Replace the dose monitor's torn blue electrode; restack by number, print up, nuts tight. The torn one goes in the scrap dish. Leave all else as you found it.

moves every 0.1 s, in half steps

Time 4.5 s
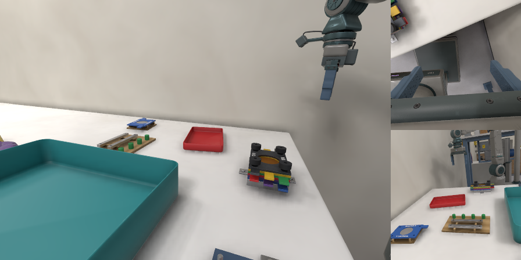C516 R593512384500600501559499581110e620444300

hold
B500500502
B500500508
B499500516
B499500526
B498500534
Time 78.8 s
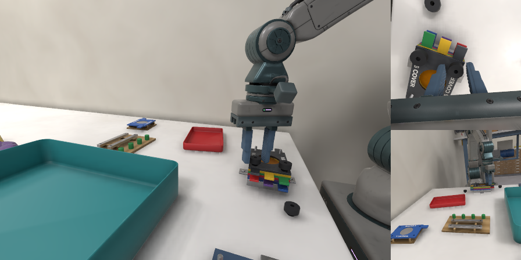C516 R534544343500600500400500498033e612445349

R500500500501614498500
R500500500501614498500
R500500500501614498500
R502500501500614500500
R500500500500616500500
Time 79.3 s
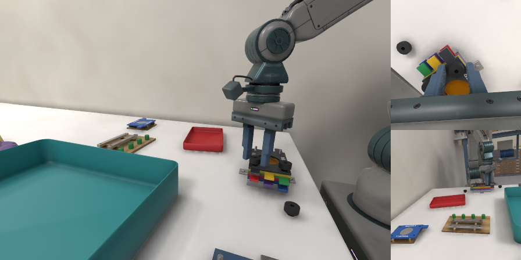C516 R534544343500600500443500582033e612445349

R500500500502616501500
R500500500501614498500
R500500500500614500500
R500500500500614500500
R500500500500616500500
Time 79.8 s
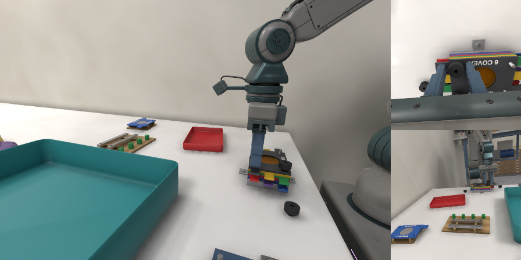C516 R534544343500600500538500593033e612445349

R500500500501616498500
R499500502501614498500
R500498500502614501500
R500498500502614501500
R500500500500614500500
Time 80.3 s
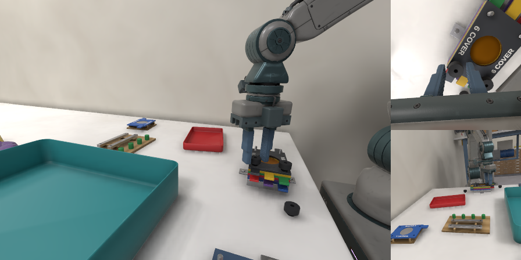C516 R534543343500600500598500519033e612445349

R500502500500614500500
R500500500500616500500
R501498498500616500500
R500500500500612500500
R500500500501596498500
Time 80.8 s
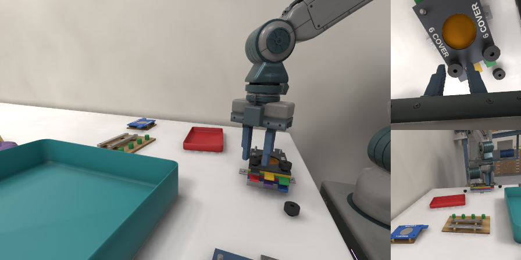C516 R534544343500600499570500428033e612445349

R500500500501570498484
R499500502500518500500
R503500500500464500500
R503500500500420500500
R503500500500398500500
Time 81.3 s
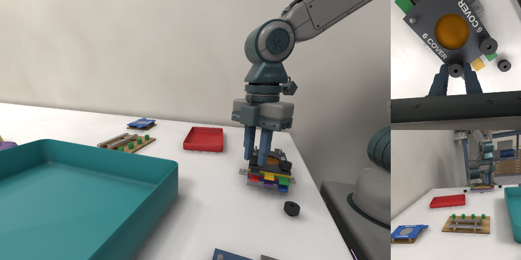C516 R534544343500600500567500426024e612445349

R503500500499386502504
R502500501499384502500
R500500500500384500500
R500500500500384500500
R500500500500384500500
